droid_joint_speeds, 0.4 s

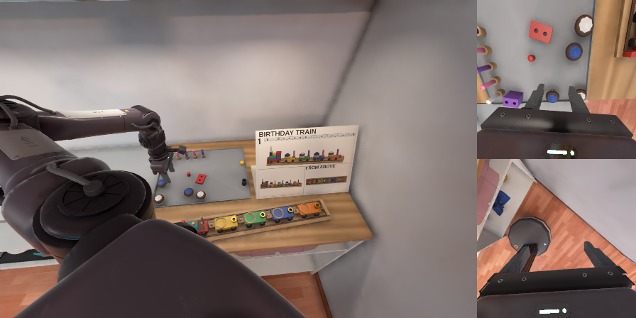R joints 26 121 -29 144 -68 17 133, 264 -360 272, 0 0 -100, 0 -100 0, 110. L joints 75 105 -104 96 -61 2 32, 258 583 99, 0 -1 -100, -76 -65 1, 48. Torso joints 770. Base. Head 42 48. Camera 111 54 719, 49 45 -74, 67 -74 0

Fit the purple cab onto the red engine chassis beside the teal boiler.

[0.00, 0.00, -0.01, 0.00, 0.00, 0.00, 0.00, 0.00, -0.16, -0.59, 0.12, -1.36, -0.07, 0.51, -0.85, 0.56, 0.000, 0.000, 0.000, 0.000, 0.00, 0.00]
